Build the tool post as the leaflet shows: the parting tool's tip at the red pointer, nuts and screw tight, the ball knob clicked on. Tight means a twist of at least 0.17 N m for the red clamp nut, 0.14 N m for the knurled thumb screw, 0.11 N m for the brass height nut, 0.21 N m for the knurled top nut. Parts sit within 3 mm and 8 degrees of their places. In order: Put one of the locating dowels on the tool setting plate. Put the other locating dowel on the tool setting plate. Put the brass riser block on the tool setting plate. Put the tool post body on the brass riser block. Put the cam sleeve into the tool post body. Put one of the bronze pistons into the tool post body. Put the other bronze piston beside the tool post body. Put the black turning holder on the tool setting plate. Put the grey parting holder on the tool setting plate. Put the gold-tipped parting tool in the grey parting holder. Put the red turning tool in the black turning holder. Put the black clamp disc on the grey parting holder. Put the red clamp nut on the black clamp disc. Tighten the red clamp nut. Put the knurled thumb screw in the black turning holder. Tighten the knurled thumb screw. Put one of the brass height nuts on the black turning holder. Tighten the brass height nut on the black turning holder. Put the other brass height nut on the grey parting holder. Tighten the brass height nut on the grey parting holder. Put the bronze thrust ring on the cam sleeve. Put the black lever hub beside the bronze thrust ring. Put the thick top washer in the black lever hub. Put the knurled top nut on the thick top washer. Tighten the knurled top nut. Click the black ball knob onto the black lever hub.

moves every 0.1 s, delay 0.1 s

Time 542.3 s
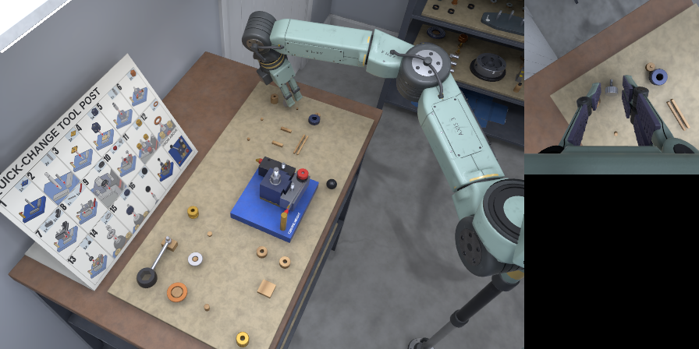C553 R520708479533592520553500415035e584651432

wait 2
R500502500
R500504500500499500500
R500507501
R500510500
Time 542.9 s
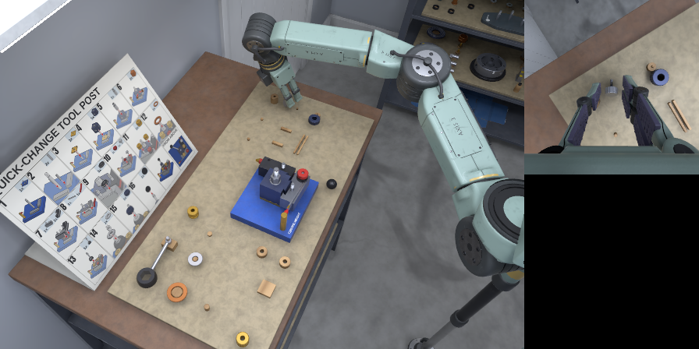C553 R520710479532592520553500415035e584651432

R500511500
R500510500
R500507500
R500504500
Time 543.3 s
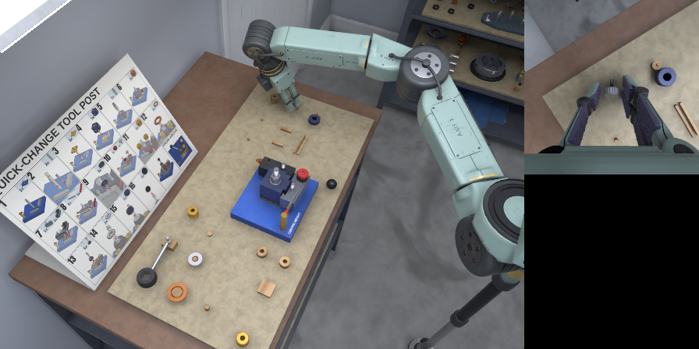C553 R520714479532592521553500415035e584654433

hold
hold
R500501500500500500484
hold
hold
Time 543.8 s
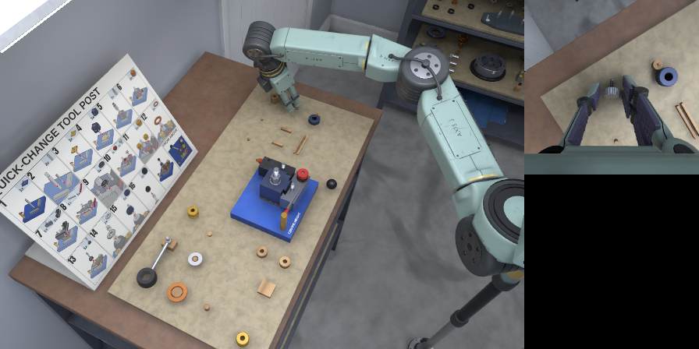C553 R520715479532592520553500415034e584654433

hold
hold
hold
hold
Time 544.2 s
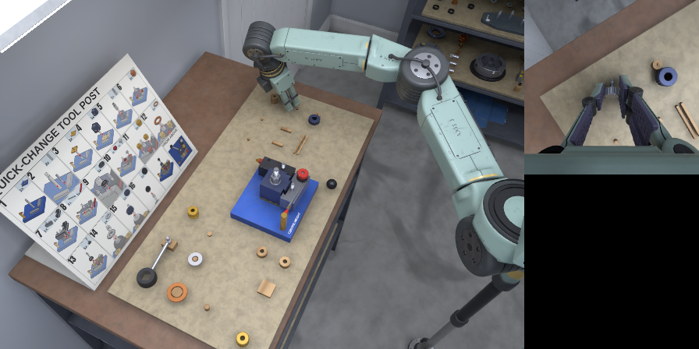C553 R520715479533592520553500415023e584654433

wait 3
R500494501
R500485501
R499473499
R498466496500499501500
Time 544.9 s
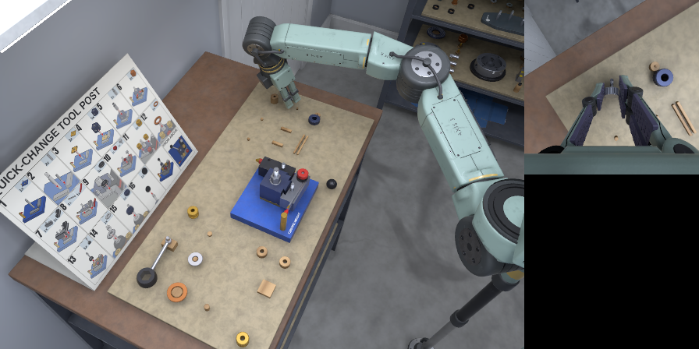C553 R520710479532592520553500415023e584652433

R496467488499498501500
R494474479498497502500
R489484467497495503500
R486493457496493504500
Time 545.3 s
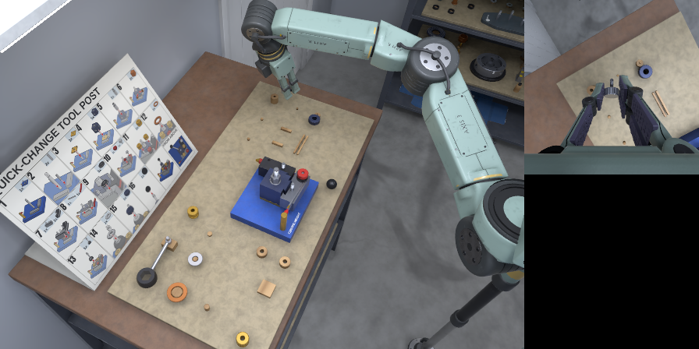C553 R517698472529594520557501418023e585646431

R484496451495492505500
R484497450495492505500
R484498451494492505500
R484498450494492505500
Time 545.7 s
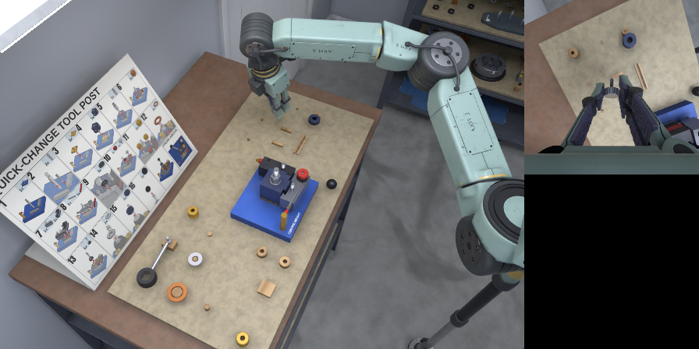C553 R510696451520596518566500425023e588642430

R483498449494492505500
R483497450494492505500
R484497450494492504500
R484498450494492504500e489504498
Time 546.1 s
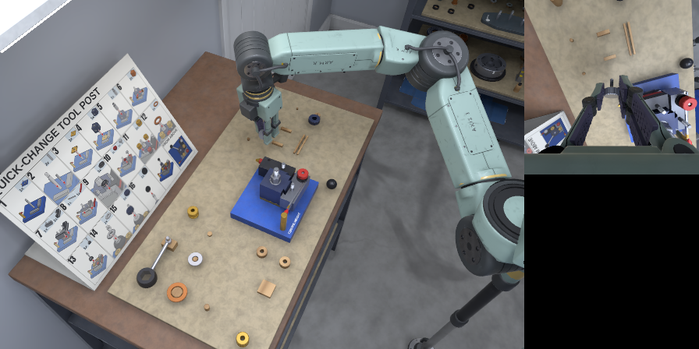C553 R503695430510599512575500434023e586641429

R483498450494492504500e487506498
R483498450494493504500
R484497449494492504500
R484497450494492504500
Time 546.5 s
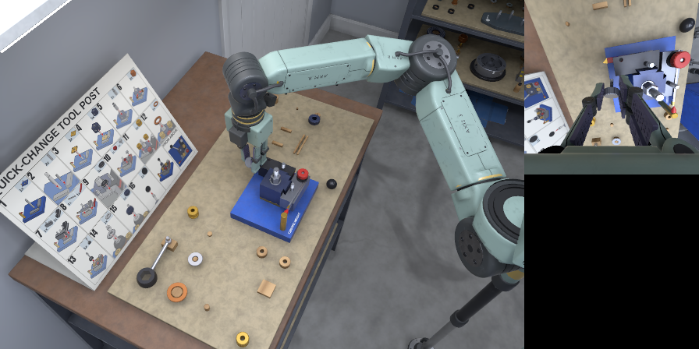C553 R495694408503600505582500443023e581642428

R485499452493492503500
R485502455494493503500
R488509464495494503500
R492517474496496502500
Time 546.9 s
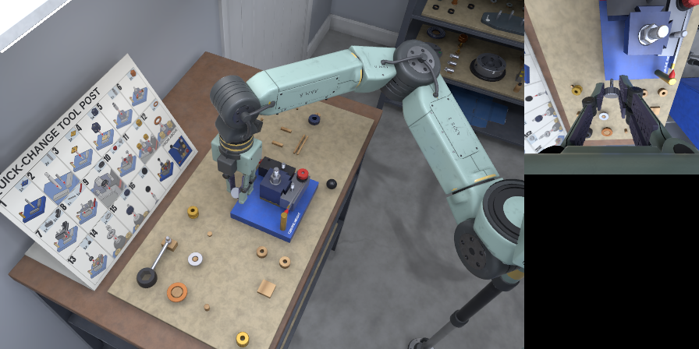C553 R488694388499600497588500453023e572644425

R496528487498498501500
R498532496499499501500e497518506
R500529499
R500520500
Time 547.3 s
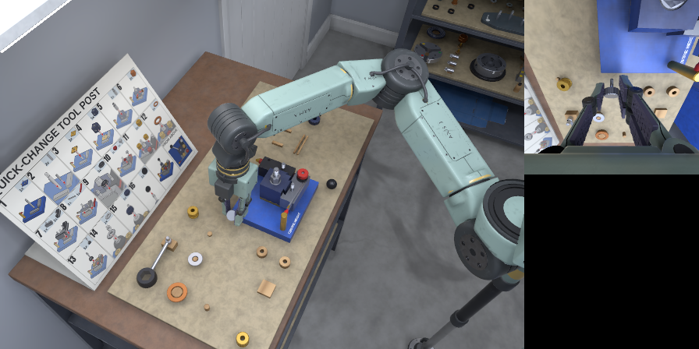C553 R486706382497600494590500456023e569650426

R500511500
R500504500
R501501502
R501500503501500500500
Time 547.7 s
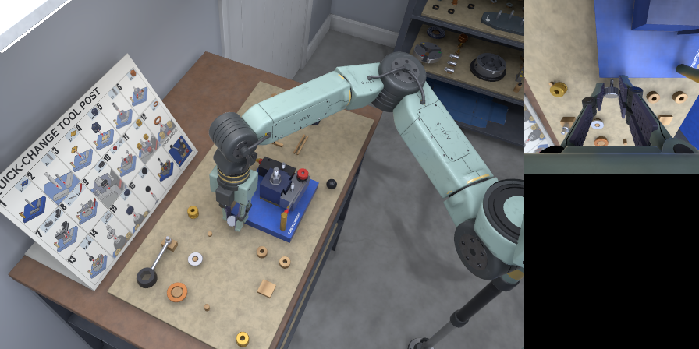C553 R486710382497600494590500456023e569652427

R502500504502500499500
R503500505502500499500
R503501506503500498500
R504501508504500498500
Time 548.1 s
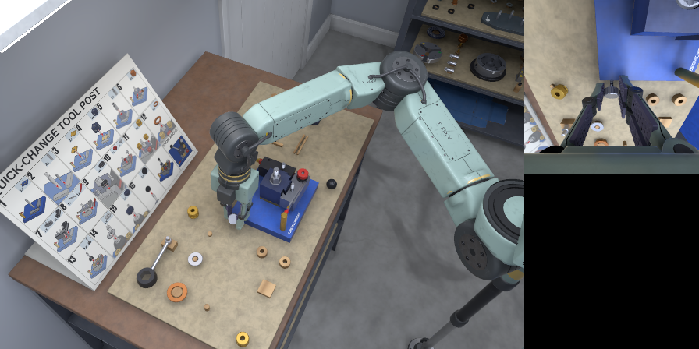C553 R487710383497600495590500456024e569652427

R503502508504500498500
R503501507
R502499505502501499500
R501498503
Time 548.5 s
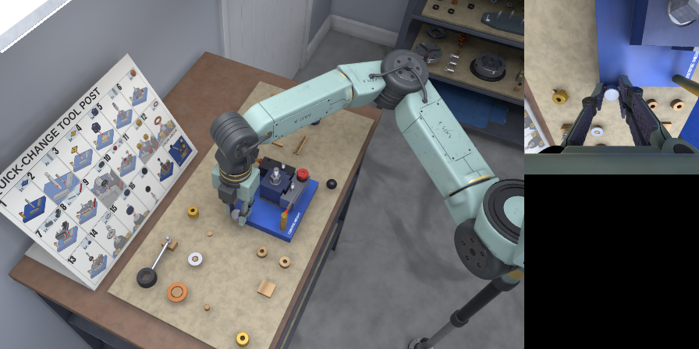C553 R488710386499600499590500456023e569651426

R500494501
R500491501
R501492501
R501494501
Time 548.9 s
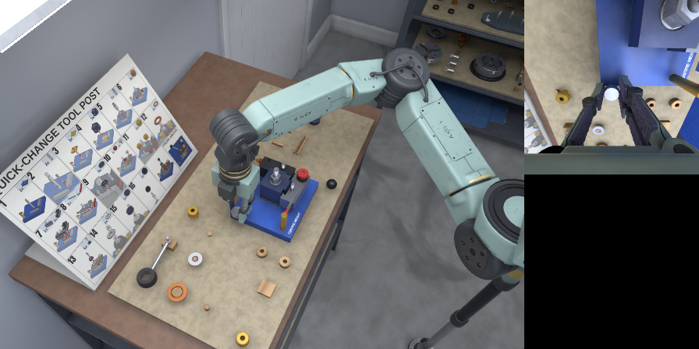C553 R488708386500600500589500455023e569649426

hold
hold
hold
hold
hold
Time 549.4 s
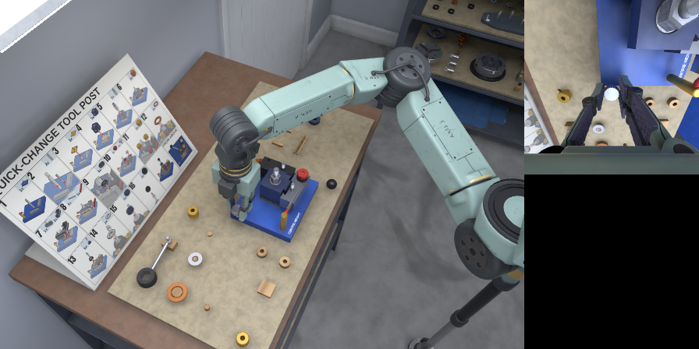C553 R488707387500600500589500455023e570648426

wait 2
R500493499
R500485499
R500473500500498500500
R500467501500496500500
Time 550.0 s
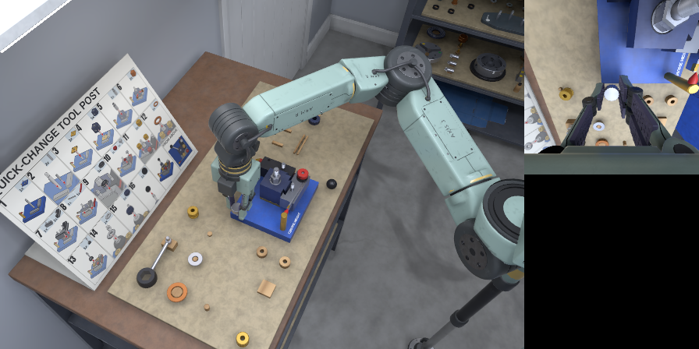C553 R488704386500600500589500455023e570647425

R501470503500490500500
R503479505500482500500
R504489507500473500500e502507504
R505496509500466500500
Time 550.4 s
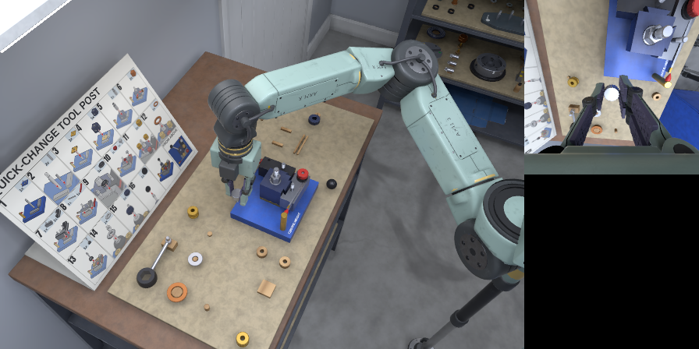C553 R489691387500600500595500470023e571643424

R506499510500464500500
R506499510500463500500
R505499509501463500500
R505499509501463500500
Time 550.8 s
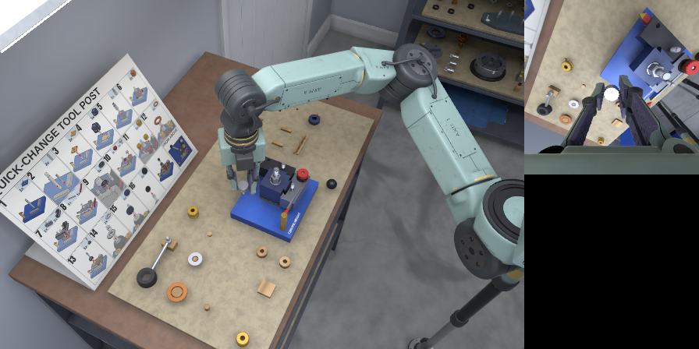C553 R491690392500600500597501523023e573648427

R506499510500464499500
R506499510500464499500e507503504
R505499510500463500500e509497503
R505499509500463500500
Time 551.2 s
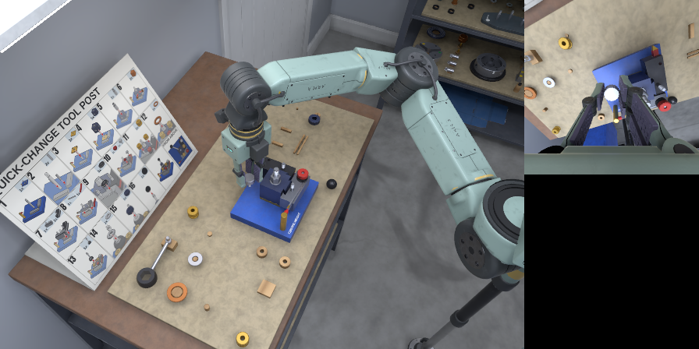C553 R494690396500600500570500571023e575651429

R506499510500463500500
R505500510500463500500e510497503
R505500509500463500500e510495502
R506498509500464500500
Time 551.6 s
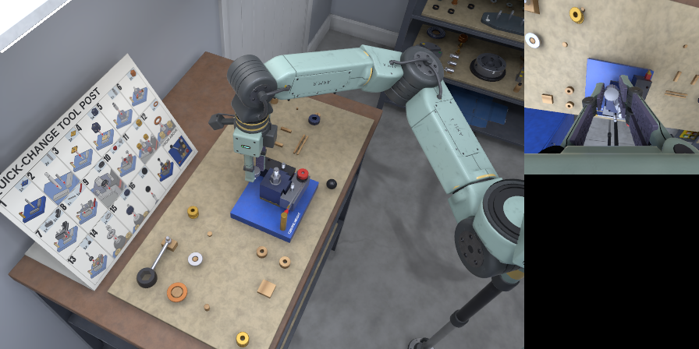C553 R496689400500600500520500598023e579651430

R506499510500464500500e507504504
R506499510500462500500e510496502
R506499509500463500500e508498502
R505499509500464500500e506503503
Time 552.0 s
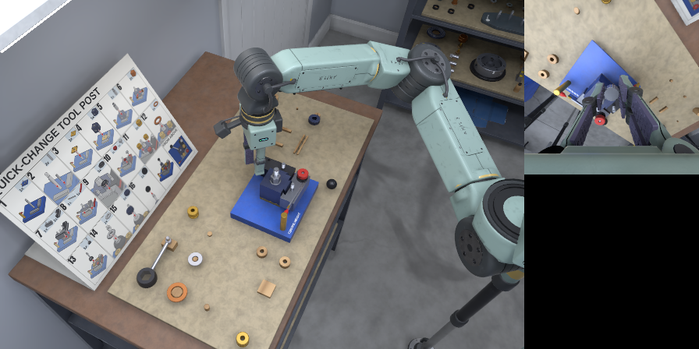C553 R499689404500600500465500594023e582650432

R505499510500463500500e510497502
R505499510500463500500e508496501
R506499509500463500500e506503503
R506499510500463500500e508497501
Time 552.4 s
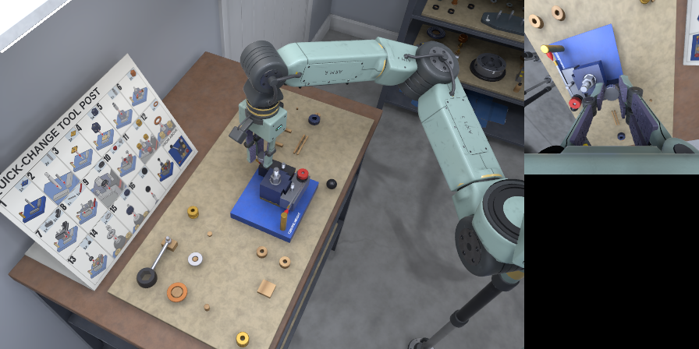C553 R501688408500600500421500561023e586650432

R506499510500463500500e508496501
R505499509500463500500e505504503
R505499510500463500500e506501502
R505501509500465500500e508496500
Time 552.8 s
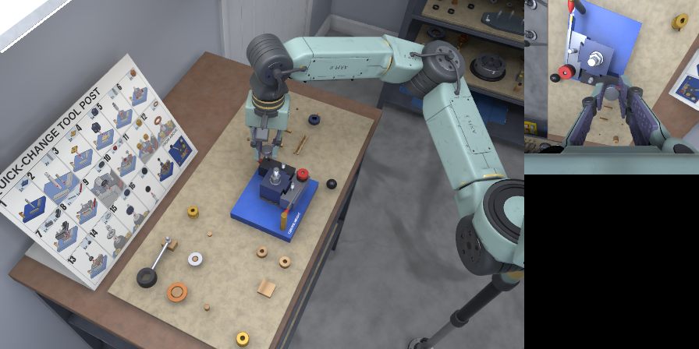C553 R504688412500600499400500509023e589651433

R504505506500473500500e506500501
R503510504500482500500
R502512503500491500500
R501511501
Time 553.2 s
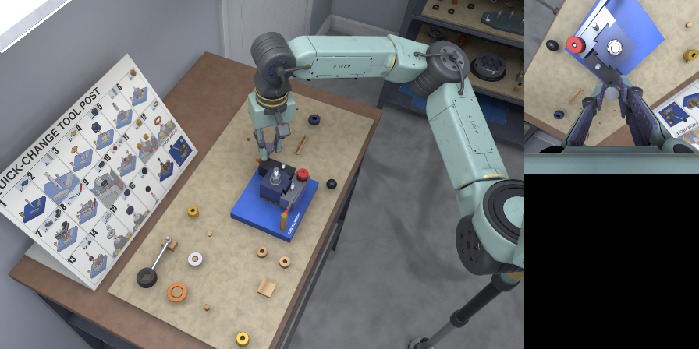C553 R506690415500600499405500468023e591651434

R500507500
R500504500
hold
hold
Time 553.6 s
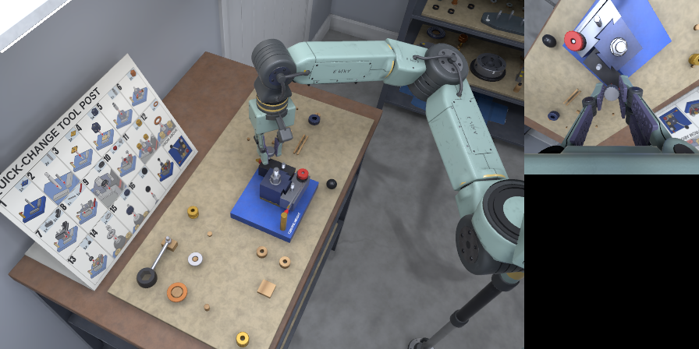C553 R506694416500600499406500466023e592653435

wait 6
R499501500
R499503500
R500504500
R501504500
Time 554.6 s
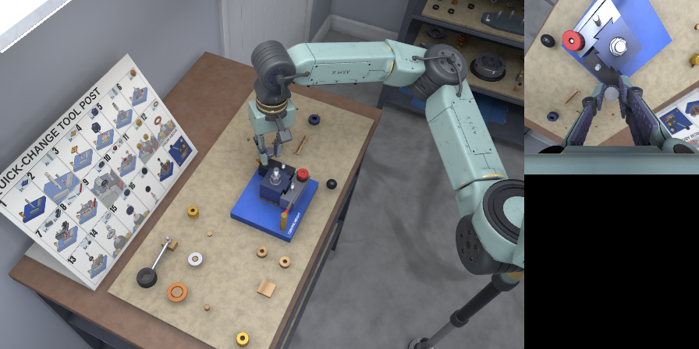C553 R506695416500600499406500466023e592654435

R500503500
hold
hold
R500500500
hold
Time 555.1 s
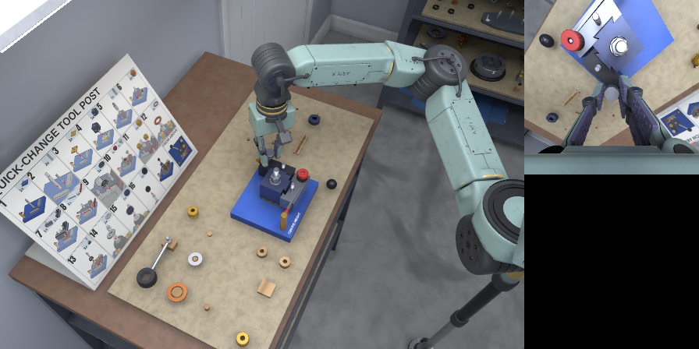C553 R506696416500600499406500466023e592654435

hold
R500501500
R500502500
R500503500
R500504500
R500504500
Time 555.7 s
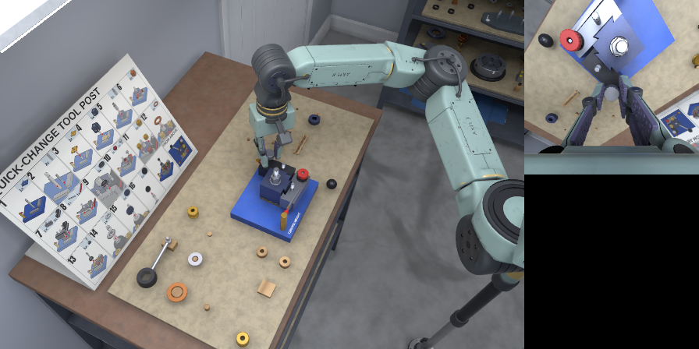C553 R506697416500600499406500466023e592655435

R500503500
hold
hold
R500501500500500500510
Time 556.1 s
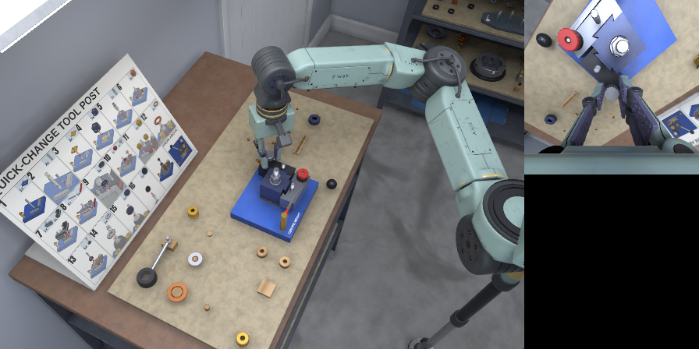C553 R506698416500600499406500466023e592655435

R500501500500500500507
hold
hold
hold
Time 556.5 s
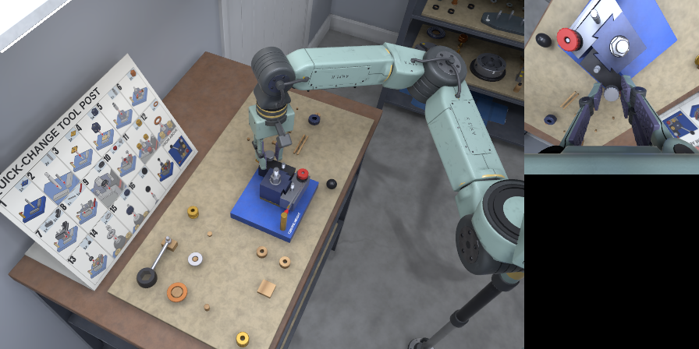C553 R506698416500600499406500466030e592655435

R500499500
R500498501
R499497501
R499497501
R499497501
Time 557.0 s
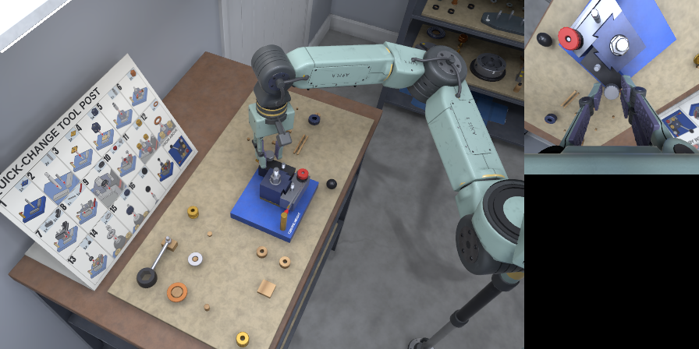C553 R506697416500600499406500466030e592655435

R500497502501500500500
R500497502
R500497501
hold
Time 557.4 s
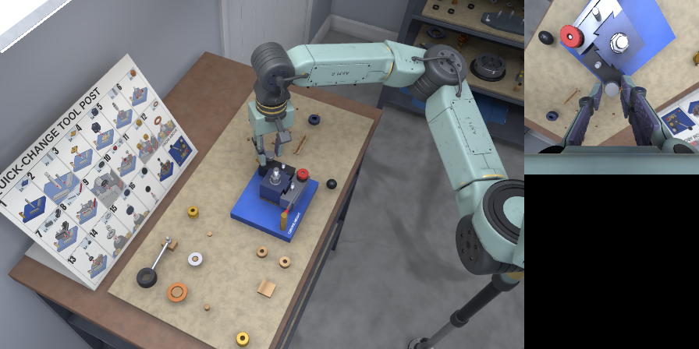C553 R506696417500600500406500466030e592654435

R499499500500500500485
hold
hold
hold
